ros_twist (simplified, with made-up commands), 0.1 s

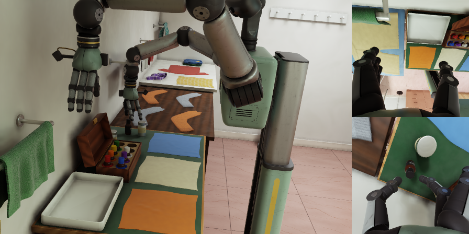R 566 -365 109, 1 1 -100, -56 83 0, 37, tips 0 -28 145, 23 103 129, 0 27 147, -23 102 129. L 522 424 424, 0 0 -100, 0 -100 0, 126, tips 0 76 145, 23 -74 147, 0 -74 147, -23 -74 147. Base. Camera 208 1389 733, 6 -94 -33, -99 -9 8

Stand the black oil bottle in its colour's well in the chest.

right_twist: {linear: {x: -0.001, y: 0.000, z: -0.020}, angular: {x: 0.00, y: 0.00, z: 0.00}}
right_gripper: {position: 0.036}
right_thumb: {thumb_x: 0.000, thumb_y: 0.000, thumb_z: 0.000}
right_index: {index_x: 0.000, index_y: 0.000, index_z: 0.000}
right_middle: {middle_x: 0.000, middle_y: 0.000, middle_z: 0.000}
right_ring: {ring_x: 0.000, ring_y: 0.000, ring_z: 0.000}
left_twist: {linear: {x: 0.000, y: 0.000, z: 0.000}, angular: {x: 0.00, y: 0.00, z: 0.00}}
left_gripper: {position: 0.126}
left_thumb: {thumb_x: 0.000, thumb_y: 0.000, thumb_z: 0.000}
left_index: {index_x: 0.000, index_y: 0.000, index_z: 0.000}
left_middle: {middle_x: 0.000, middle_y: 0.000, middle_z: 0.000}
left_ring: {ring_x: 0.000, ring_y: 0.000, ring_z: 0.000}
cmd_vel: {linear: {x: 0.000, y: 0.000}, angular: {z: 0.00}}
